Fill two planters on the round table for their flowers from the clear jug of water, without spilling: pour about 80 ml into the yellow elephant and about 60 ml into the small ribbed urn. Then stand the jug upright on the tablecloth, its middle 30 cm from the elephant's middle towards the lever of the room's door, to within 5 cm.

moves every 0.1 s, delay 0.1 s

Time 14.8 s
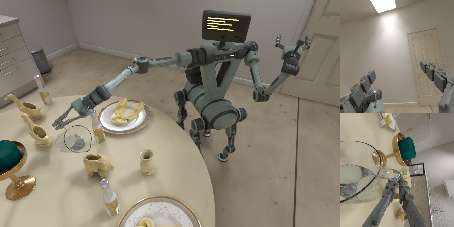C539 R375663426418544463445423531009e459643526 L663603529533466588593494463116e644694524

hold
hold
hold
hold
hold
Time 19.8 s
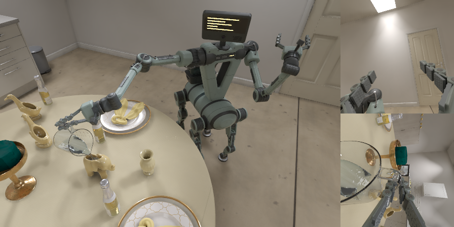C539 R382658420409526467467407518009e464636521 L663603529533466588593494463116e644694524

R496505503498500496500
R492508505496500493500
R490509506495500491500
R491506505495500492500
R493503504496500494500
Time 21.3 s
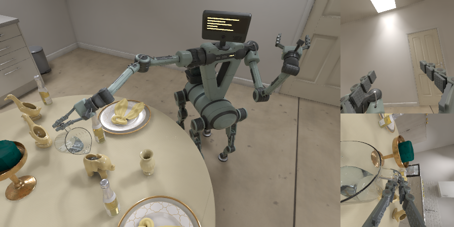C539 R377662423415539464451417527009e461639524 L663603529533466588593494463116e644694524

hold
hold
hold
hold
hold
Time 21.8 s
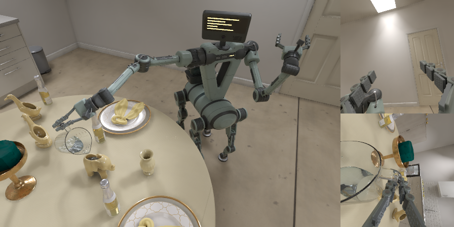C539 R377662423415539464451417527009e461639524 L663603529533466588593494463116e644694524

hold
hold
hold
hold
hold
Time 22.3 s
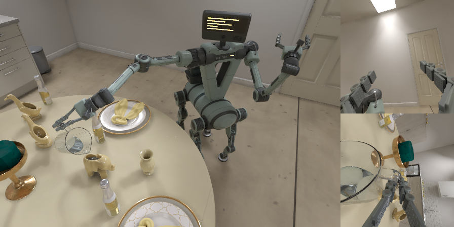C539 R377662423415539464451417527009e461639524 L663603529533466588593494463116e644694524

hold
hold
hold
hold
hold
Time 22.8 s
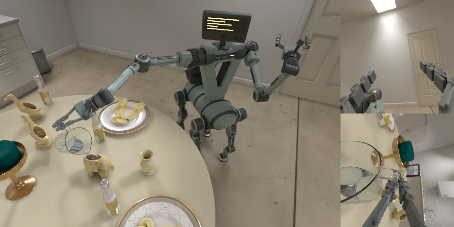C539 R377662423415539464451417527009e461639524 L663603529533466588593494463116e644694524

hold
hold
hold
hold
hold
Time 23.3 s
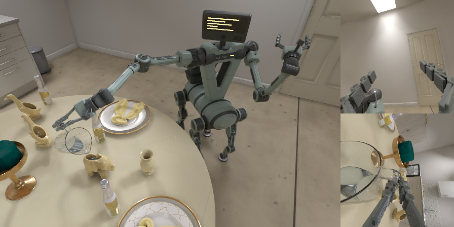C539 R377662423415539464451417527009e461639524 L663603529533466588593494463116e644694524

hold
hold
hold
hold
hold
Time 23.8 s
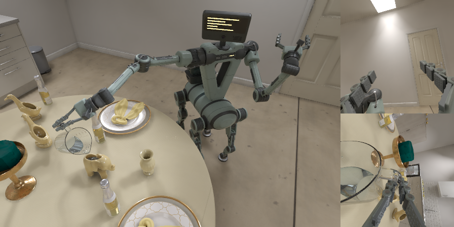C539 R377662423415539464451417527009e461639524 L663603529533466588593494463116e644694524

hold
hold
hold
R504498503499501497500
R509496506498502495500
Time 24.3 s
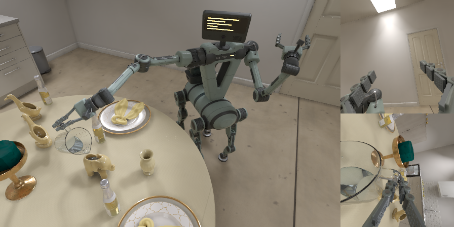C539 R377662423416540464449418528009e461639525 L663603529533466588593494463116e644694524

R513494508496502495500
R517494508496503494500
R523493509496503493500
R529491509496503494500
R535491508496503495500
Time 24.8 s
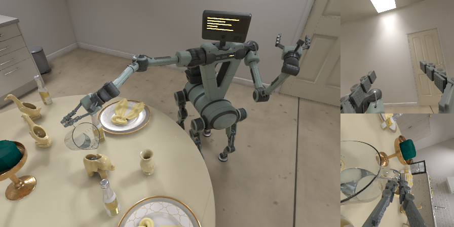C539 R388659428419547465442427536009e457644532 L663603529533466588593494463116e644694524

R539492506497503495500
R543492504
R546492501
R546493497501500501500
R545494494502499503500
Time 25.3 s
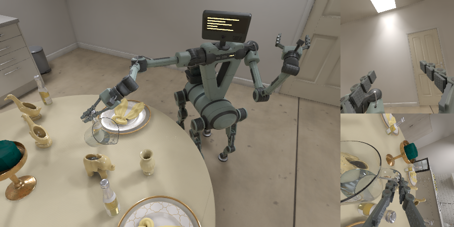C539 R412655429420548466441429539009e456644533 L663603529533466588593494463116e644694523

R543495492503498505500e506487491
R540496491503497505500e508484488
R534498490503497505500e509482488
R529496491503498505500e510483488
R525497492503498505500
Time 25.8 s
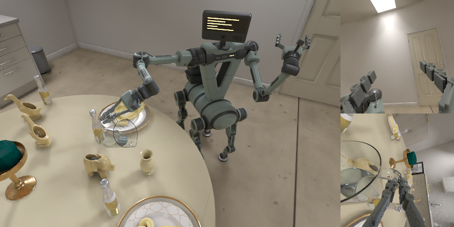C539 R432653423416542465447421532009e461635527 L663603529533466588593494463116e644694524

R521498493503498504500
R516498494502498503500
R512498496502498503500
R506498498
hold
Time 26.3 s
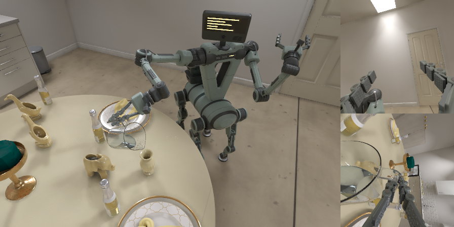C539 R440653420415538464451417527009e464630523 L663603529533466588593494463116e644694523

R500499500
hold
hold
hold
hold
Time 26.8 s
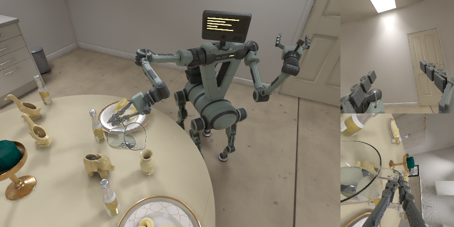C539 R440653420415538464451417527009e464630523 L663603529533466588593494463116e644694523

hold
hold
hold
hold
hold
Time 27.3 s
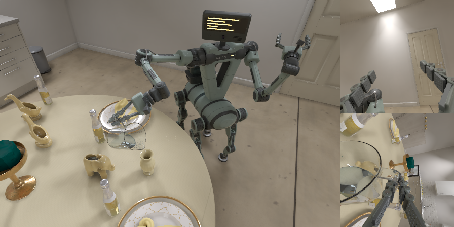C539 R440653420415538464451417527009e464630523 L663603529533466588593494463116e644694523

hold
hold
hold
hold
hold
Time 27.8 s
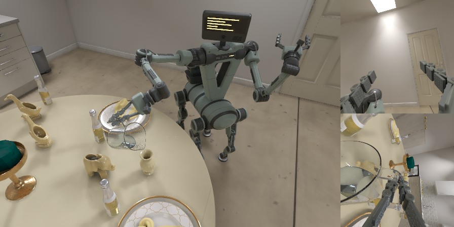C539 R440653420415538464451417527009e464630523 L663603529533466588593494463116e644694523

hold
hold
hold
hold
hold
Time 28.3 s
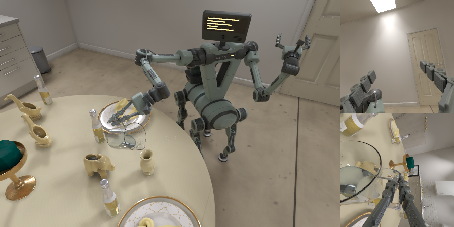C539 R440653420415538464451417527009e464630523 L663603529533466588593494463116e644694523

hold
hold
hold
hold
hold
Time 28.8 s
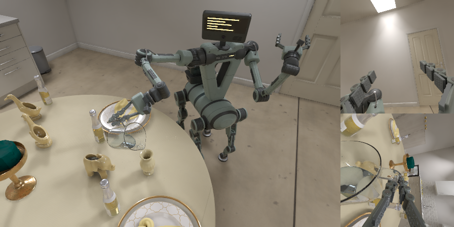C539 R440653420415538464451417527009e464630523 L663603529533466588593494463116e644694523

hold
hold
hold
hold
hold
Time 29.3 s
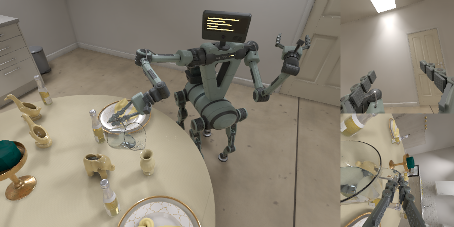C539 R440653420415538464451417527009e464630523 L663603529533466588593494463116e644694523

hold
hold
hold
hold
hold
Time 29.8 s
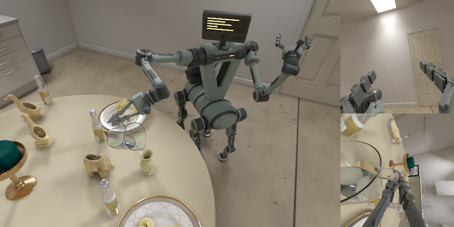C539 R440653420415538464451417527009e464630523 L663603529533466588593494463116e644694523

hold
hold
hold
hold
hold
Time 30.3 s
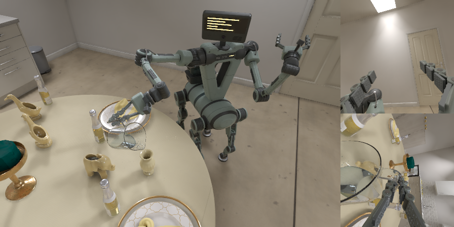C539 R440653420415538464451417527009e464630523 L663603529533466588593494463116e644694523

hold
hold
hold
hold
hold
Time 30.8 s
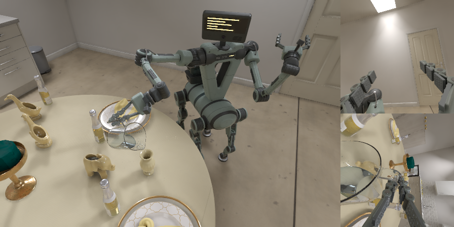C539 R440653420415538464451417527009e464630523 L663603529533466588593494463116e644694523

hold
hold
hold
hold
hold
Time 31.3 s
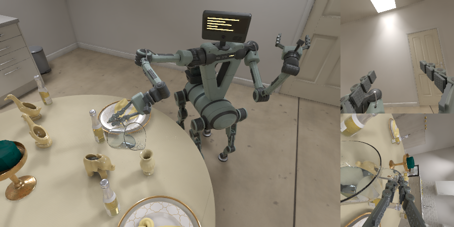C539 R440653420415538464451417527009e464630523 L663603529533466588593494463116e644694523

hold
hold
hold
hold
hold
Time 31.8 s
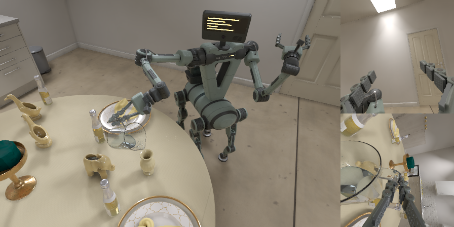C539 R440653420415538464451417527009e464630523 L663603529533466588593494463116e644694523

hold
hold
hold
hold
hold
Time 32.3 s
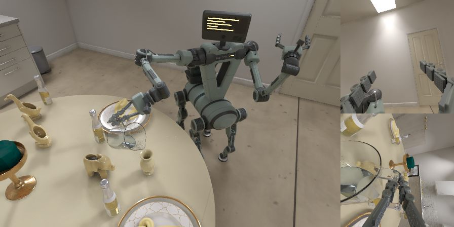C539 R440653420415538464451417527009e464630523 L663603529533466588593494463116e644694523

hold
hold
hold
hold
hold
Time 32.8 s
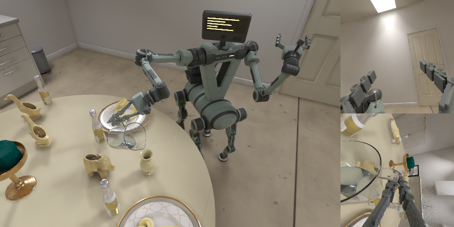C539 R440653420415538464451417527009e464630523 L663603529533466588593494463116e644694523

hold
hold
hold
hold
hold
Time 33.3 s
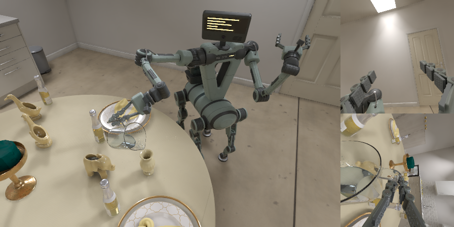C539 R440653420415538464451417527009e464630523 L663603529533466588593494463116e644694523

hold
hold
hold
hold
hold
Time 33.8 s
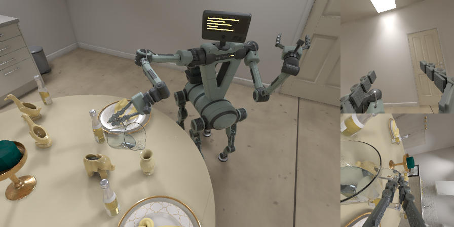C539 R440653420415538464451417527009e464630523 L663603529533466588593494463116e644694523

hold
hold
hold
hold
hold
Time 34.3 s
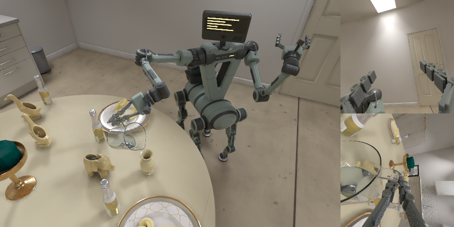C539 R440653420415538464451417527009e464630523 L663603529533466588593494463116e644694523

hold
hold
hold
hold
hold
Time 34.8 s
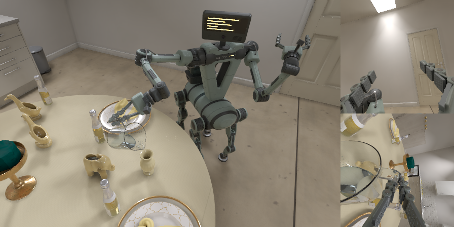C539 R440653420415538464451417527009e464630523 L663603529533466588593494463116e644694523

hold
hold
R503499500501500502500
R505498499502500504500
R507498497502500505500
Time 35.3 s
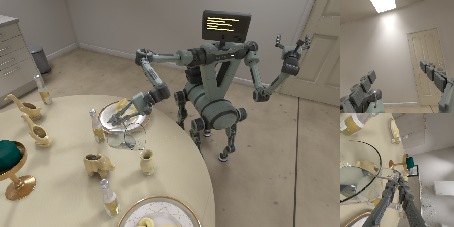C539 R441653420414536465454415525009e465629522 L663603529533466588593494463116e644694523

R508498497503500506500
R509498497504500507500
R508498497504500507500
R507495497503500506500
R506494497502500504500
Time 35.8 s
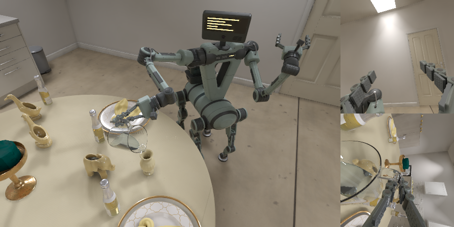C539 R445652418410527467465408519009e470625517 L663603529533466588593494463116e644694523

R504495498501500502500
R502497499501499502500
R501498500
R502498500501500501500
R502497499501501502500
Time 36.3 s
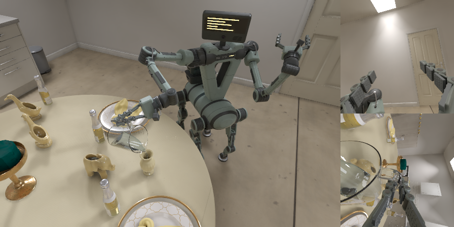C539 R446650417409525467468407517009e471624516 L663603529533466588593494463116e644694523

R502498499
R502498500500500501500
R502497500501499501500
R502497499501500502500
R502498499
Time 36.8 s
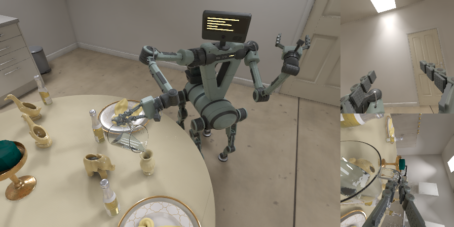C539 R447649417408523468471406516009e472623515 L663603529533466588593494463116e644694523

R502498499501500501500
R502497500501500501500
R502497500
R501499500500500501500
R498501501499500499500
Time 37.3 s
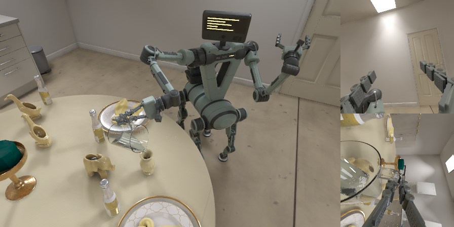C539 R448649416408521468473405515009e473622514 L663603529533466588593494463116e644694523

R495504503497500496500
R492507505496500493500
R490509506496500491500
R490506506495500491500
R491502505496500493500
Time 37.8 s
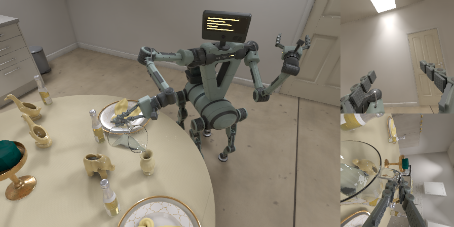C539 R444653419411531466461411522009e468626519 L663603529533466588593494463116e644694523

R494499504497500495500
R496499503498500496500
hold
hold
hold
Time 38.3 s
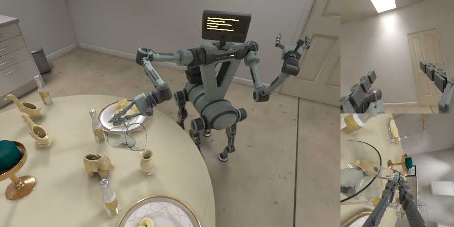C539 R441653420413535465456414524009e466628521 L663603529533466588593494463116e644694523

hold
hold
R500499500
hold
hold
